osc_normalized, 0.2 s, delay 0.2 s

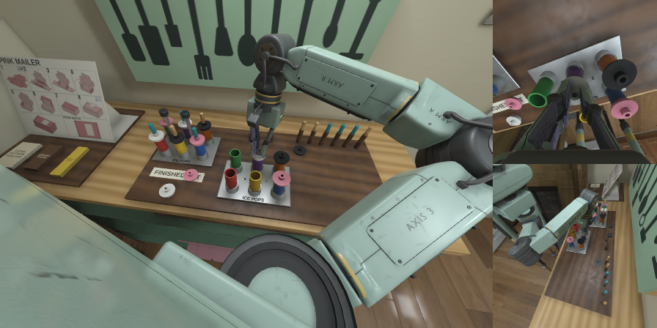R 555 151 145, -17 1 -98, -5 -100 0, 15. Base. Head 26 52. Camera 224 33 515, 55 27 -79, 44 -90 0

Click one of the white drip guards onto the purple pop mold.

[-0.006, -0.001, -0.023, -0.007, -0.088, -0.001, 1.00, 0.000, 0.000, 0.000, 0.000, 0.000]
